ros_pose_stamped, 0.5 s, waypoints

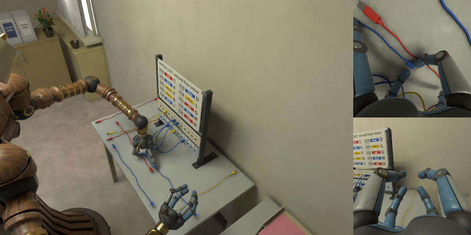R 704 -386 1051, 88 41 26, 46 -56 -68, 50, tips 0 -35 179, 34 0 179, 0 35 179, -35 0 179. L 649 141 794, -1 0 -100, -98 -18 1, 21, tips 0 20 163, 146 0 158, 0 -20 163, -146 0 158. Base. Camera 374 -921 2049, 33 68 -65, 91 -42 2
right_pose: {position: {x: 0.7042, y: -0.3857, z: 1.0509}, orientation: {x: -0.600, y: 0.106, z: -0.649, w: 0.455}}
right_gripper: {position: 0.0502}
right_thumb: {thumb_x: 0.0000, thumb_y: -0.0351, thumb_z: 0.1793}
right_index: {index_x: 0.0344, index_y: 0.0002, index_z: 0.1790}
right_middle: {middle_x: -0.0003, middle_y: 0.0347, middle_z: 0.1790}
right_ring: {ring_x: -0.0349, ring_y: -0.0001, ring_z: 0.1788}
left_pose: {position: {x: 0.6488, y: 0.1413, z: 0.7939}, orientation: {x: 0.768, y: -0.641, z: -0.002, w: 0.003}}
left_gripper: {position: 0.0207}
left_thumb: {thumb_x: 0.0000, thumb_y: 0.0199, thumb_z: 0.1630}
left_index: {index_x: 0.1459, index_y: -0.0003, index_z: 0.1577}
left_middle: {middle_x: 0.0003, middle_y: -0.0204, middle_z: 0.1627}
left_ring: {ring_x: -0.1459, ring_y: 0.0002, ring_z: 0.1576}
base: {forward: 0.0000, left: 0.0000, turn_left: 0.000}

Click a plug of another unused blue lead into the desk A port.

right_pose: {position: {x: 0.7044, y: -0.3866, z: 1.0501}, orientation: {x: -0.600, y: 0.106, z: -0.649, w: 0.455}}
right_gripper: {position: 0.0501}
right_index: {index_x: 0.0345, index_y: 0.0002, index_z: 0.1789}
right_middle: {middle_x: -0.0003, middle_y: 0.0347, middle_z: 0.1789}
right_ring: {ring_x: -0.0350, ring_y: -0.0002, ring_z: 0.1787}
left_pose: {position: {x: 0.6513, y: 0.1418, z: 0.7775}, orientation: {x: 0.767, y: -0.642, z: 0.000, w: 0.002}}
left_gripper: {position: 0.0119}
left_thumb: {thumb_x: 0.0000, thumb_y: 0.0149, thumb_z: 0.1629}
left_index: {index_x: 0.1452, index_y: -0.0003, index_z: 0.1581}
left_middle: {middle_x: 0.0003, middle_y: -0.0154, middle_z: 0.1627}
left_ring: {ring_x: -0.1458, ring_y: 0.0002, ring_z: 0.1577}
base: {forward: 0.0000, left: 0.0001, turn_left: 0.001}
